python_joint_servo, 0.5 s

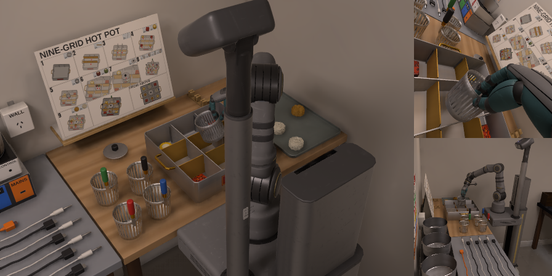R joints 57 3 17 118 46 65 -108, 386 -121 175, 6 6 -100, 70 71 9, 0, tips 12 35 104, 20 45 105, 4 44 105. Torso joints 519. Base. Camera -649 624 1109, 65 -44 -62, -58 -81 -3
arm.servo_j([0.997, 0.044, 0.288, 2.055, 0.810, 1.138, -1.889])
arm.gripper.move(0.000)
arm.move_thumb(0.012, 0.035, 0.104)
arm.move_index(0.020, 0.045, 0.105)
arm.move_middle(0.004, 0.044, 0.105)
torso.move(0.519)
base.move(0.000, 0.000, 0.000)

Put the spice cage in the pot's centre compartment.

arm.servo_j([0.982, 0.090, 0.297, 2.103, 0.836, 1.056, -1.943])
arm.move_thumb(0.015, 0.049, 0.099)
arm.move_index(0.018, 0.037, 0.101)
arm.move_middle(0.004, 0.037, 0.101)
